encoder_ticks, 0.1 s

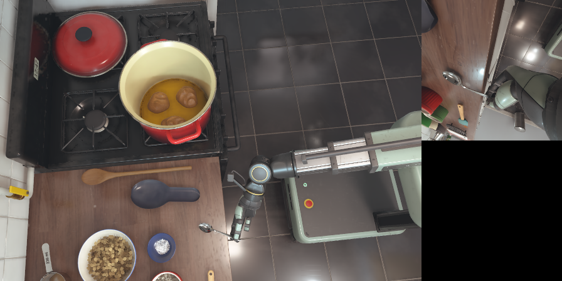R joints 1 70 74 74 58 -62 85, 653 176 -6, 37 93 0, 0 0 -100, 1, tips 15 39 124, 23 54 126, 6 56 126, -10 40 59. Torso joints 700. Camera 739 177 1059, -4 -29 -96, -100 10 1
2058,2841,74,74,2707,1345,3013,1,15,39,124,23,54,126,6,56,126,-10,40,59,700

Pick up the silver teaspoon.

2058,2841,74,74,2707,1344,3013,15,15,31,124,23,62,126,6,62,125,-10,40,62,700
